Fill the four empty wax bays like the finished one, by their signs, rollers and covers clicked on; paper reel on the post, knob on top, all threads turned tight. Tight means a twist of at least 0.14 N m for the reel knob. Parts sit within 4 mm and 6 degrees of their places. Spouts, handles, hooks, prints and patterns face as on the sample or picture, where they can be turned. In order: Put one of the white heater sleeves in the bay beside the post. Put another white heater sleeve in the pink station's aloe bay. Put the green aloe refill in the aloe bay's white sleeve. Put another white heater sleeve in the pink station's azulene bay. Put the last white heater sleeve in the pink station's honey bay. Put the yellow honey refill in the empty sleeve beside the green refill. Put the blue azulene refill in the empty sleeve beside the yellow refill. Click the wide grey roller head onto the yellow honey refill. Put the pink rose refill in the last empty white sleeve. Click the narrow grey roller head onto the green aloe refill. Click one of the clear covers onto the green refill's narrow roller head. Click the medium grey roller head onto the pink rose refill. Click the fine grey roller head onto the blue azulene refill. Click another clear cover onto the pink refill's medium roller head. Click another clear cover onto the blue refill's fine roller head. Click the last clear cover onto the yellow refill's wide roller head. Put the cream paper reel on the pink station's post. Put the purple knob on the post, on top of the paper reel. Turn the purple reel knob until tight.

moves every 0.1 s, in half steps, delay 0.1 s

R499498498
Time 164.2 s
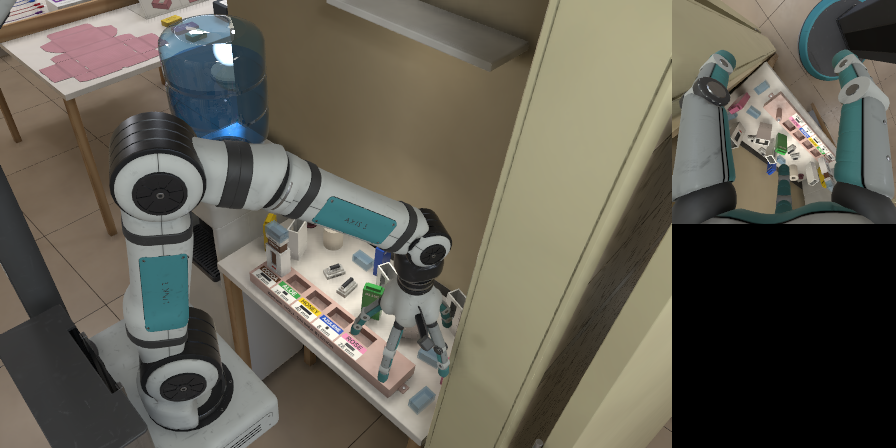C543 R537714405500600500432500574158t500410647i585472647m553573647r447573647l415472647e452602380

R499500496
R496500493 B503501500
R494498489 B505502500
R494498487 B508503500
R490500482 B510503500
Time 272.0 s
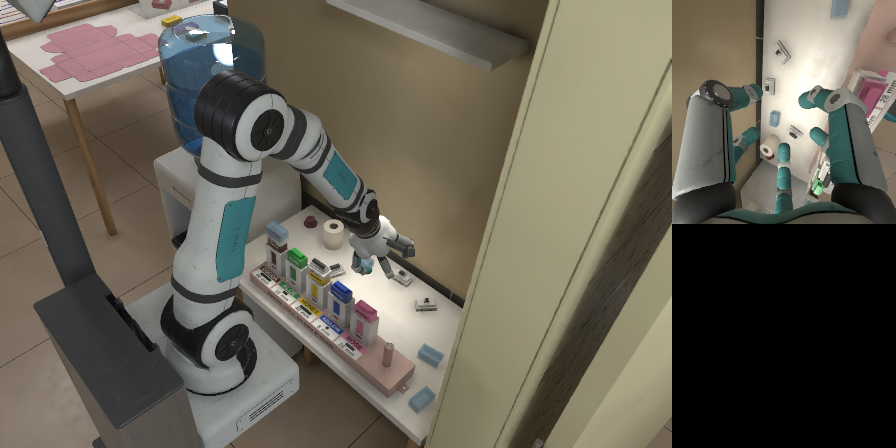C543 R534742482531590531406533501072t500449647i537488647m524534647r477532647l462488647e471606414

R508512509494474487500t500511500i497501500m497495500r502497500l504501500
R504506502498490494500t500511500
R500506500499494496500t500506500
R501508502499494496500t500502499i497501499m498498499r502498499l503501499
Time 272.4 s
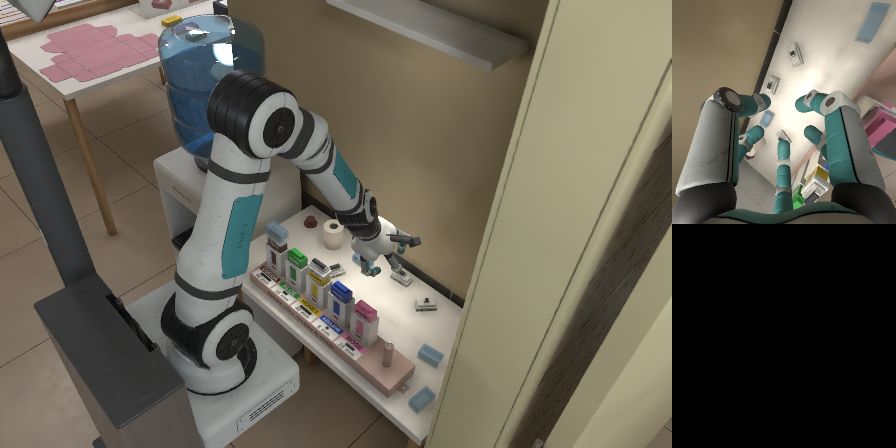C543 R535745485533588533411541480055t500463647i533489647m521528647r479528647l467489647e474608418

R503508500499494496500t500502500i499500500m499500500r501500500l501500500
R503508500499492496500t500502500
R503508500499492496500t500502500l499500500
R501508502498494494500
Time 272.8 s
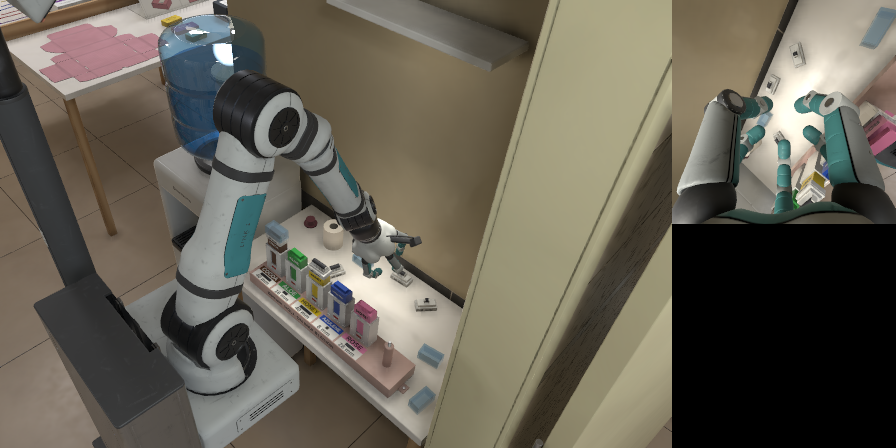C543 R536747486534588533414543473052t500466647i532490647m520528647r480528647l468489647e476609420

R501506502498494494500
R501508502501492494500
R501508502501492494500e506506508
R500508500498492494500
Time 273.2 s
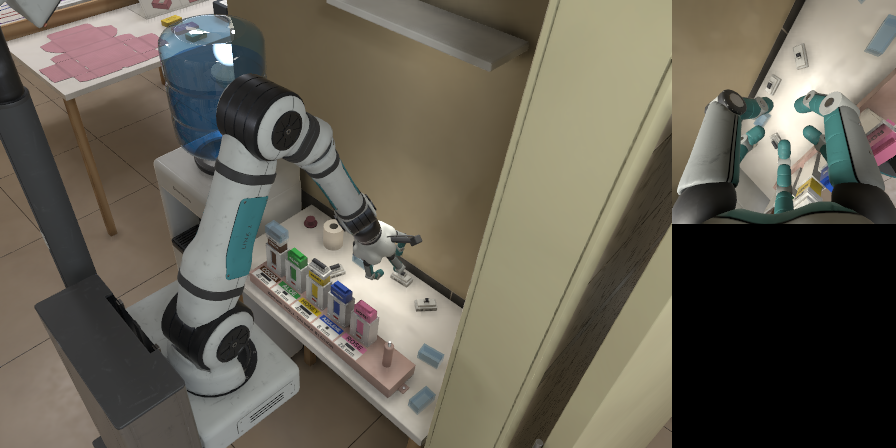C543 R536749487535587534417545469052t500466647i532489647m520528647r480528647l468490647e476611421

R504514505498490494500
R502524506498490494500
R504516505498490494500
R503512503499490496500
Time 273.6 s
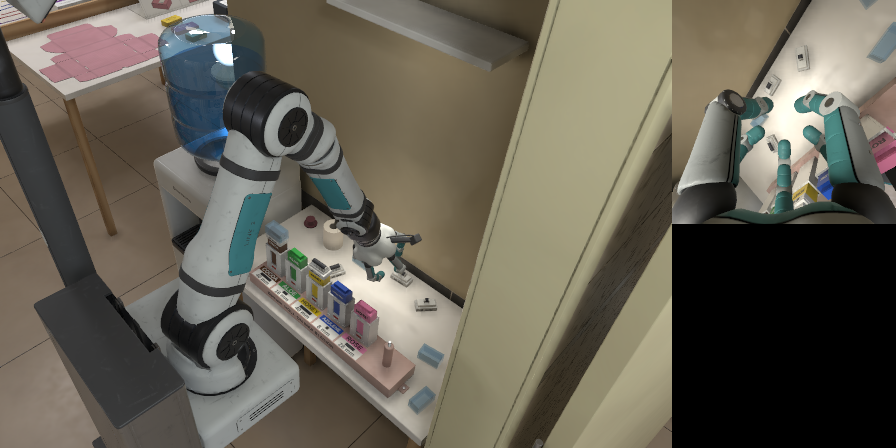C543 R537751488536587534420547463052t500466647i532489647m520528647r480528647l468490647e478611424

R500508500499492496500
R503506500501492494500
R501508502499492496500
R509524514496484493500
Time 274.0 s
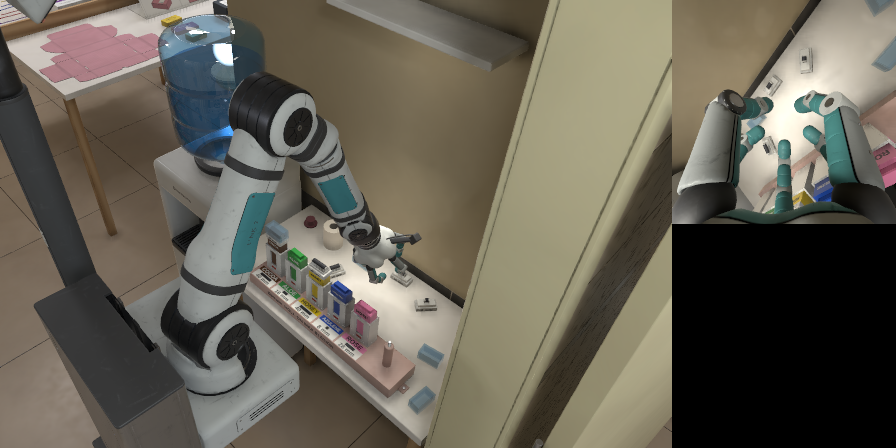C543 R537754489536586535424549457052t500466647i532489647m520528647r480528647l468490647e481613426

R526558544489464480500
R541584572485456476500
R549588589492472484500
R547576586
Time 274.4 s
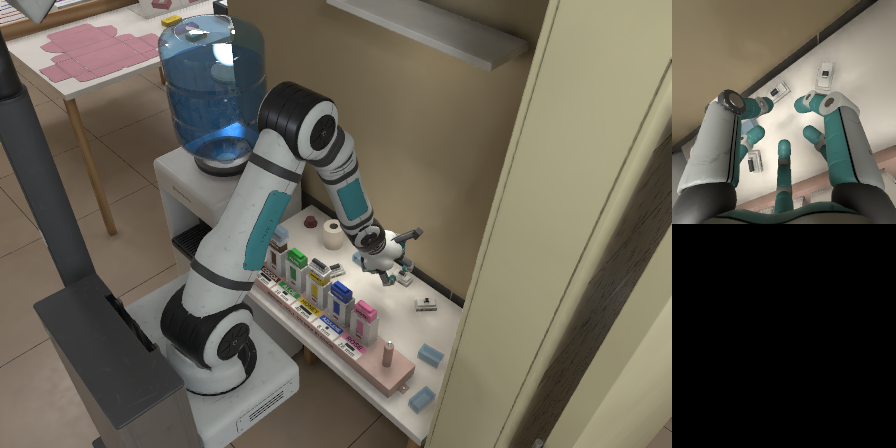C543 R546770504539584537444554436052t500466647i532489647m520528647r480528647l468490647e492627442

R535558562
R521540535
R509520514
R503508503
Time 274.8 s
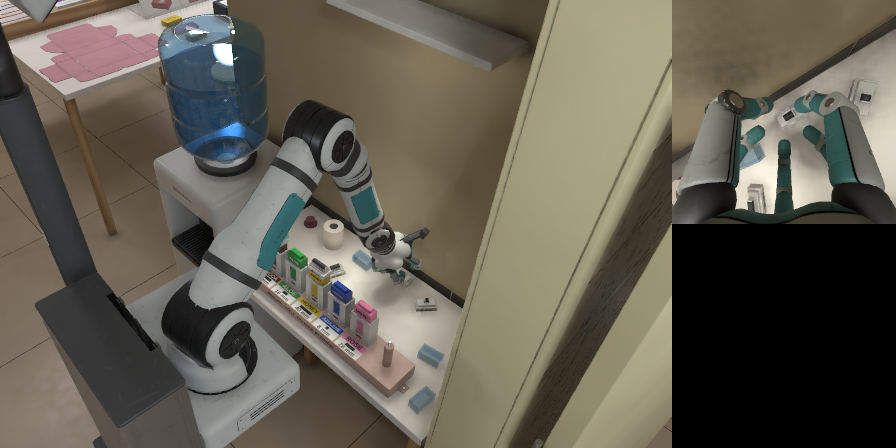C543 R551780513539584537445554436052t500466647i532489647m520528647r480528647l468490647e497638450

hold
R500498497
hold
hold
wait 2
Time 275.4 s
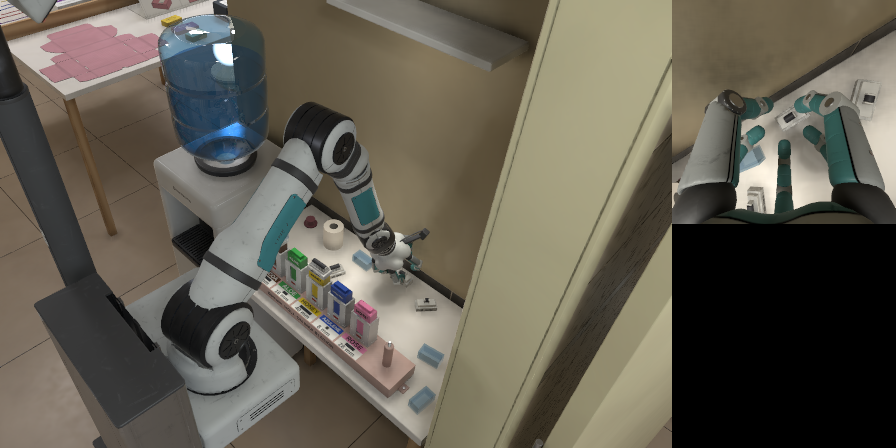C543 R551781513539584538445554436052t500466647i532489647m520528647r480528647l468490647e497639450

hold
R502498496
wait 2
R500506497
R502516496
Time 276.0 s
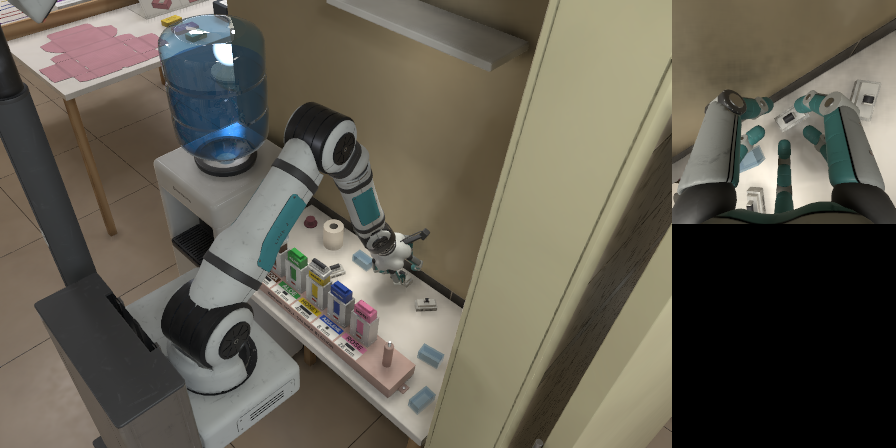C543 R551781513539584538445554436052t500466647i532489647m520528647r480528647l468490647e497639451

R502526496
R500532497
R500530497
R500522497500500500500t500502500i498501500m498497500r501498500l502500500
